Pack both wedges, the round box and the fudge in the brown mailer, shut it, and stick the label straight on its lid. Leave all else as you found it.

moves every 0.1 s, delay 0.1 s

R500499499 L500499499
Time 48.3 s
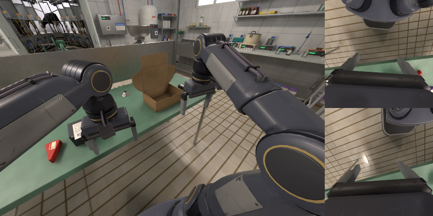C537 R535571338500600500410500457110e550536265 L463580301500600500409500458110e429537232

R500498499 L500498499
R500494499e500495500 L500495499e500495500
R500489499e499489499 L500489499e500489500
R500484499e499483499 L500484499e500483500
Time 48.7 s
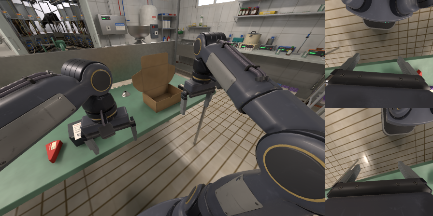C537 R535571338500600500410500457110e550536265 L463580301500600500409500458110e429537232

R500480499e500480500 L500479499e500480500
R500475499e502478501 L500475499e500478500
R500472499e502478502 L500473499e500478501
R500474499e501479501 L500474499e500478501
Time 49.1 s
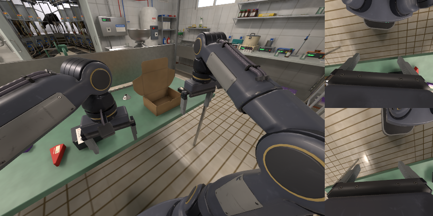C537 R535570338500600500410500457110e551537265 L463579301500600500409500458110e429538233

R500476499e500478500 L500476499e500478500
R500477499e500478500 L500478499e500478500
R500479499e500478499 L500480499e500478499
R500478499e500478499 L500479499e500478499
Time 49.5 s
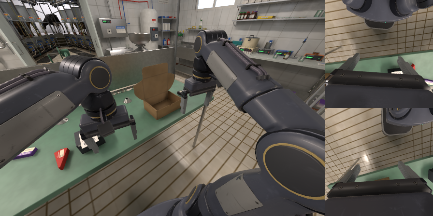C537 R535569338500600500410500457110e551537265 L463578302500600500409500458110e429538233

R500478498e500478500 L500477498e500478499
R500476499e500478500 L500476498e500478500
R500478499e500478500 L500478499e500478500
R500477499e500478500 L500478499e500478500
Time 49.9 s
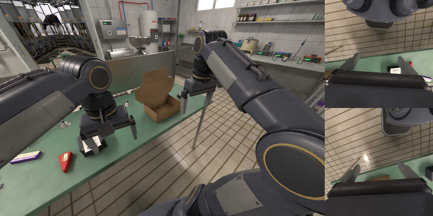C537 R535569338500600500410500457110e551537265 L463578301500600500409500458110e429538233

R500479499e500478499 L500479499e500478500
R500479499e500478499 L500479499e500478500
R500477499e500478500 L500477499e500478500
R499476498e500478500 L499477499e500478500
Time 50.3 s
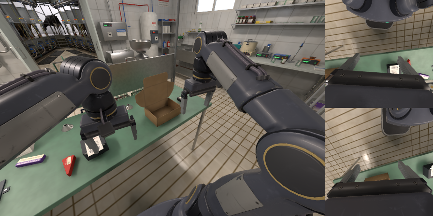C537 R535570338500600500410500457110e551537265 L463579302500600500409500458110e429538233

R500477498e500478500 L500477499e500478500
R500478499e500478500 L500478499e500478500
R500478499e500478500 L500478499e500478500
R500477499e500478500 L500477498e500478500
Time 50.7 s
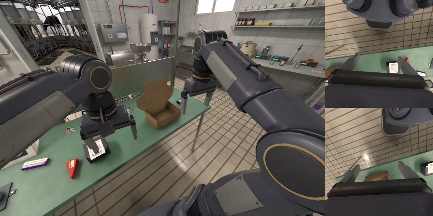C537 R535569338500600500410500457110e551537265 L463579302500600500409500458110e430538233

R500478499e500478499 L500478498e499478499
R500482499e498478498 L500483499e499478499
R500488498e498482497 L500488499e499482499
R500494498e499490498 L500494499e500490499
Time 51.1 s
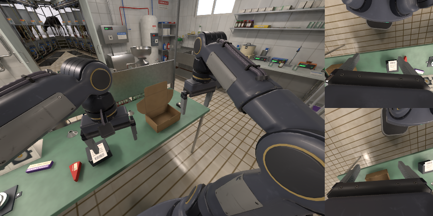C537 R535570338500600500410500457110e551537265 L463580302500600500409500458110e429538233

hold
hold
hold
B501503501
B502509503
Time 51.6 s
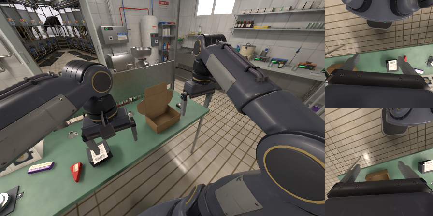C537 R535571338500600500410500457110e550536264 L463581302500600500409500458110e429537232

B505519506
L497499498 B507529510
B509539513
B511548516
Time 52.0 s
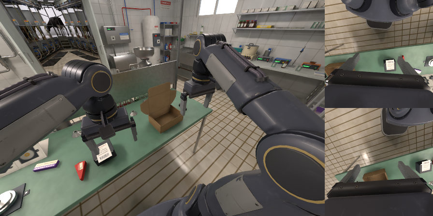C537 R534571337500600500410500457110e549536264 L463580301500600500409500458110e428537232

B513554518
B514561521
B515566523
B515567523
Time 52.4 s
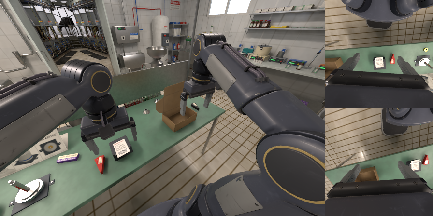C537 R534571337500600500410500457110e549536264 L463580301500600500409500458110e428537232

R501499499 B516570524
B515570524
B515570524
B515566522
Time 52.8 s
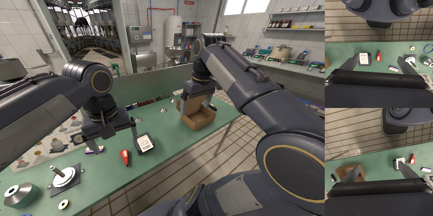C537 R535571338500600500410500457110e550536264 L463580301500600500409500458110e429537232

B515562521
B513557520
B512551518
B510542515
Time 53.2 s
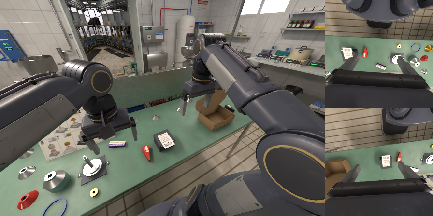C537 R535571338500600500410500457110e551536264 L463580301500600500409500458110e430537232

B508534511
B506526508
B504515505
hold
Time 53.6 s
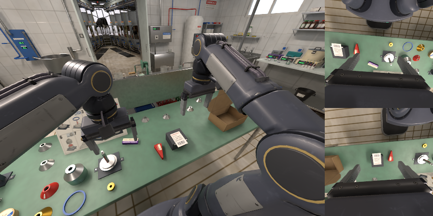C537 R535571338500600500410500457110e551536265 L463580301500600500409500458110e430537232

hold
hold
hold
hold
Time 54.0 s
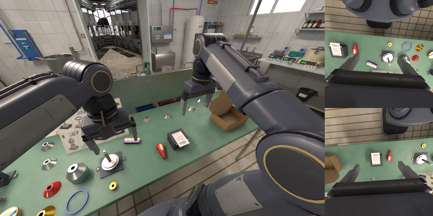C537 R535571338500600500410500457110e550536264 L463580301500600500409500458110e429537232

hold
hold
R491508502500497500497 L488506496
R480517506500493500500 L475513493500499500500
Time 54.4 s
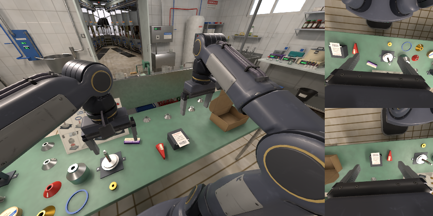C537 R535571338500600500410500457110e551536265 L463580302500600500409500458110e429537232

R469526510500489500500 L462519490500498500500
R464531513500487500500 L455523488500498500497
R462534514500486500500 L451525487500498500500
R461535515501486501487e542528570 L451526487500498500495
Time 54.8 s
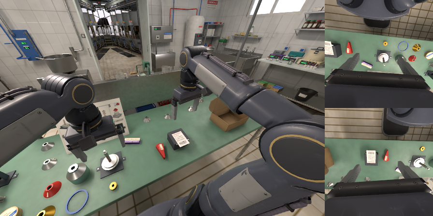C537 R524581342501600499416500446107e558538274 L449588298500600500410500456110e424537225

R460534515501486501500e520527566 L452525488500498500500
R459535514501485501495e502525560 L450525487500497501500
R459535514500485501500 L450526486
R461534514500486500496 L452526487500498500500
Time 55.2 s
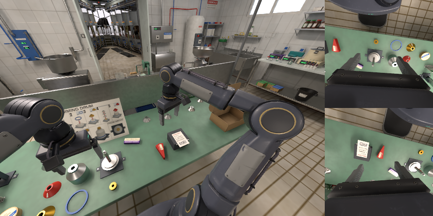C537 R507596348500600500429500429089e569549302 L429599293500600500412500453105e420539215

R460535514500486500500 L451526487500498500500
R460535514501486501495 L451525487500497500497
R462534514501486501500 L451524487
R461534514500485501496 L450525487500498501500
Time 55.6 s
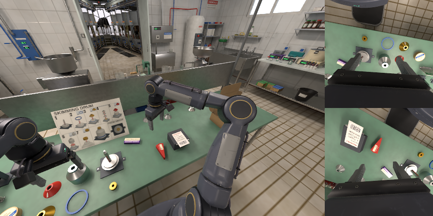C537 R491610354500600500445500417080e561559321 L409610288501600500413500450102e420540212

R462534514500486500500e469528533 L452525488500498501500
R460536515500486500495e466530531 L451526487500497501497
R461535515501486500500e465528526 L451526488
R461534514501485501496e464528522 L451526487501498501500
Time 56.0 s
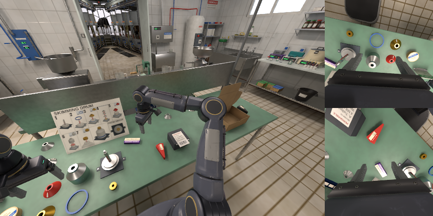C537 R475625360501600499463500407071e548570335 L388620283500600500415500447099e420539215

R462533514501486501500 L453525487501498500500
R462535514500486501495 L452525487500497500500
R461534515500486500500 L451525488
R463533514500486500500 L451525488500498501496
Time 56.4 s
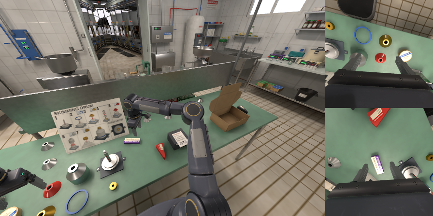C537 R458640366500600500483500401062e533581343 L368631278501600500417501445099e416540226

R470527511501489501500 L452525488500498501500
R478521508501491501500 L451526487500497501495
R489510505 L453525488
R496503501500498500497 L454524488501498501500
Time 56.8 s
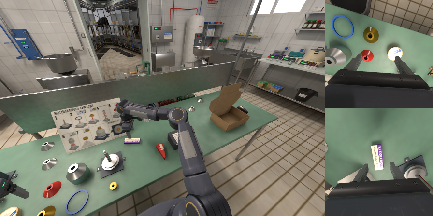C537 R446652371500600500499500400062e519591344 L348642273501600500418500442094e407546238

L462520490501498501500
L472515492
L485507496500499500500
R502499500 L495501499
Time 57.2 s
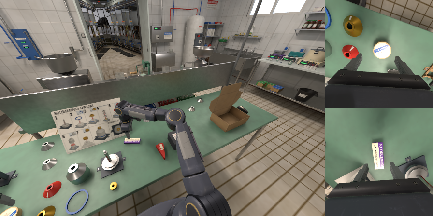C537 R444653372501600500501500400059e518591344 L332651269500600500420500440094e396555244

hold
L502499500500500501500
hold
hold
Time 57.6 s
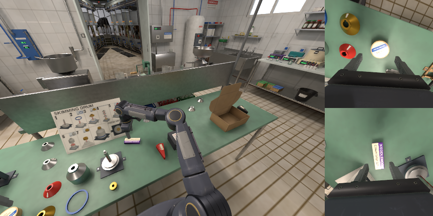C537 R444653372501600500501500400059e518591344 L330652269500600500420500440094e395556245

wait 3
R502498499 L502497499
hold
hold
L502499500
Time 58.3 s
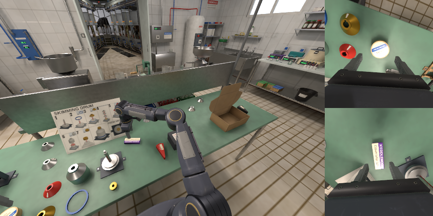C537 R444652372501600500501500400059e518591344 L330652269500600500420500440094e395555245

hold
R502501500 L501501500
R501510500e501507502 L500509499
R501521500e501513504 L499520498
R500528499500499500500e500517505 L498528498
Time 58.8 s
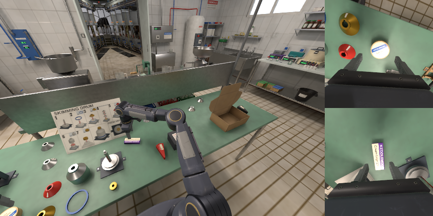C537 R444655372500600500501500400059e518592345 L330654269500600500420500440094e395556245

R500531499 L498531498
R501529499 L499528498
R502526500 L500525498
R502522500 L501522500
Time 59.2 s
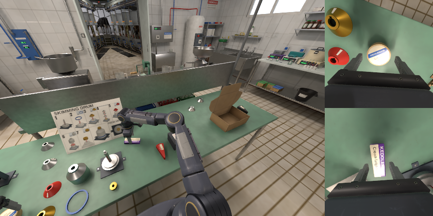C537 R444667372501600500502500400059e518598347 L329667268500600500420500440094e390561248

R501519499500499501497 L501519500500500500497
R501511499 L501511499
hold
hold
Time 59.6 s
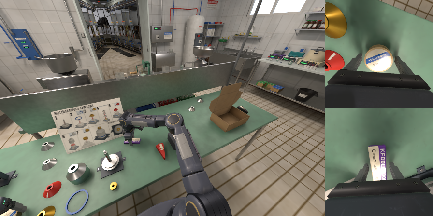C537 R444674372500600500503500400059e518602347 L329673268501600500420500440094e387565250

R501499500 L501499500500500501497
R501500500500500500497
L501499500500500500497
R501499499500500500497
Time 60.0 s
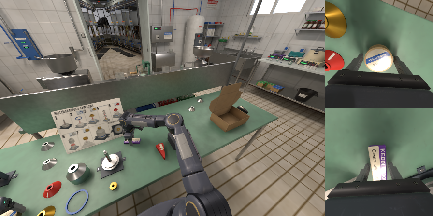C537 R444674372500600500503500400053e518602347 L329673268500600500420500440085e387565250

L501499499500500500497
R501499500500500500497
L502499499500500500497
R502499499500500500497
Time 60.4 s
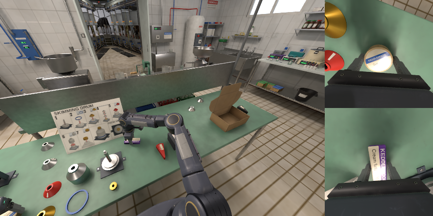C537 R444674372500600500503500400047e518602347 L329673268500600500420500440079e387565250

R502499499 L501498500500500500497
R501499500501500500497
L501499500500500500497
R501500499500500500497
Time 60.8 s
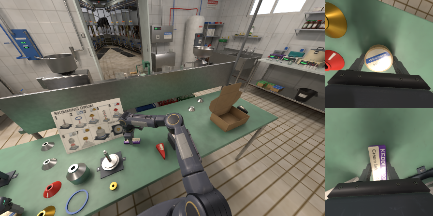C537 R444674372500600500503500400042e518602347 L329673268500600500420500440075e387565250

L501499500500500500497
R501500499500500500497
R501497499 L501497500
R501487499 L501486499e506494501
R501474500e501491498 L501471499
R502460500e501484496 L502456500
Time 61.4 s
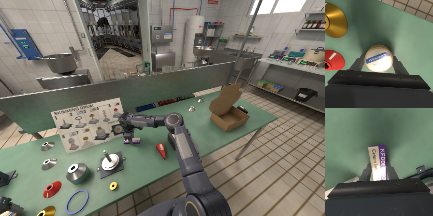C537 R444672372501600500503500400041e518601347 L329672268500600500420500440075e388564250

R502451499500501501500e500480495 L503448500
R506447497500504501500e504476494 L510446502500504500500
R513449494500508500500e511475494 L520449505500508500500
R526460489500515500500 L534463509500514500500
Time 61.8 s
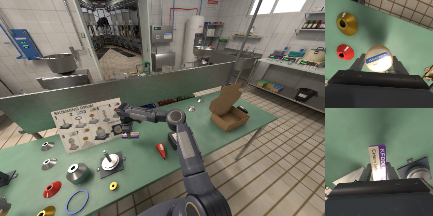C537 R445654371500600500501500400041e520592345 L330652269500600500419500441075e395555246

R537472484500522500500 L546477513500518500500
R544485481500526500500 L553489516500522500500
R546494479500528500500 L555495516500522500500
R545499479499528500500 L554498516500522500500
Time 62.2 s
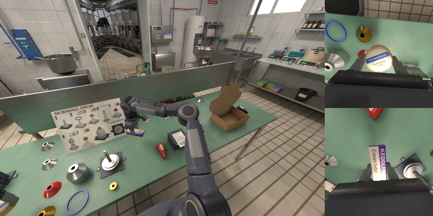C537 R458642366500600501473501404041e533581343 L347642274500600500407500462075e406546238

R546499479499528500500e543481485 L555498516500523500500
R545499479499528500500e541482482 L554498516500523500500
R546499479500528500500e539479477 L555499515500522499500
R545499479500528500500e536477473 L554498515500522499500
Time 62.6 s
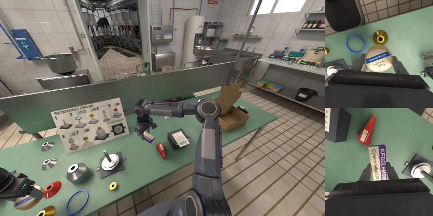C537 R476642357500600500437500422041e551572336 L369641281499600500400499494075e413541230

R544499479500527500500 L555498516500523500500
R536499483499522500500 L553498516500522500500
R528499487499517500500 L553499515500522499500
R516500493500510500500 L553499515500522499500
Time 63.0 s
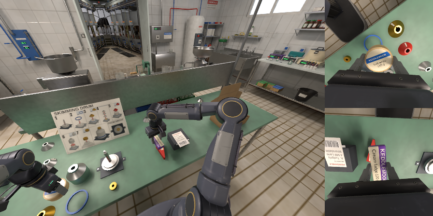C537 R493642350500600500413500450041e565563324 L391641288499600500403499526075e417540227

L553499515500522500500
L553498516500522500500
L551498515500521499500
L545498512501518499500
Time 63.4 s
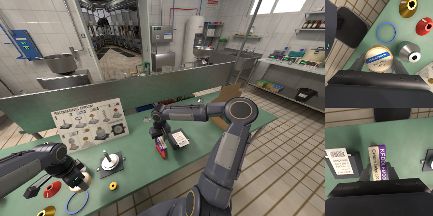C537 R497642348500600500409500458041e567561320 L412641294499600500416500555075e419539229

L532499508501513499500
R500498498 L518499504500508500500
hold
hold
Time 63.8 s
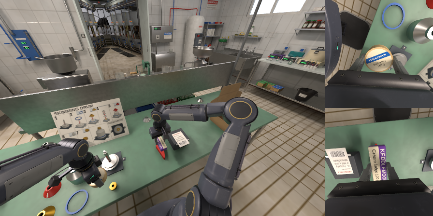C537 R497642348500600500409500458041e567560320 L427640298500600500429500571075e420539233

hold
L500499499
hold
R499499499 L499500499
hold
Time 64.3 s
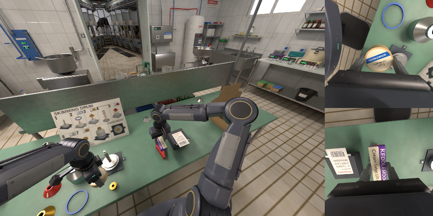C537 R497642348500600500409500458041e567560320 L427640299500600500430500571075e420539233

hold
hold
L500499499
B500497500
B500492500
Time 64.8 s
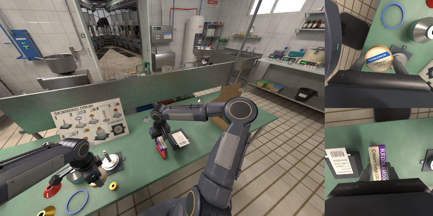C537 R497642348500600500409500458041e567560320 L426641299500600500430500571075e420539233

B499486500
B499480500
B498474500
B498469500
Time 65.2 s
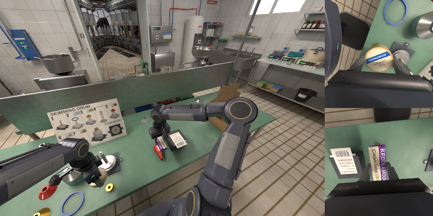C537 R497642348500600500409500458041e566560320 L426641299500600500430500571075e419539233

B498464500
B498458501
B498453501
B498448500
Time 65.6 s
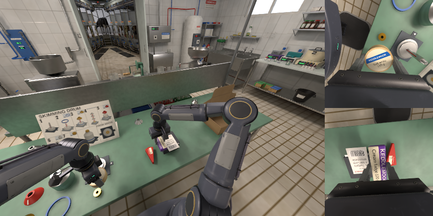C537 R497642348500600500409500458041e565560319 L426641299500600500430500571075e418539232

B497444500
B497441500
B497437501
B497433501
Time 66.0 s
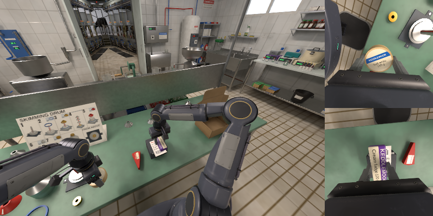C537 R497642348500600500409500458041e564560319 L426641299500600500430500571075e417539232

B496430501
B496428500
R500499499 B496424500
B496423500
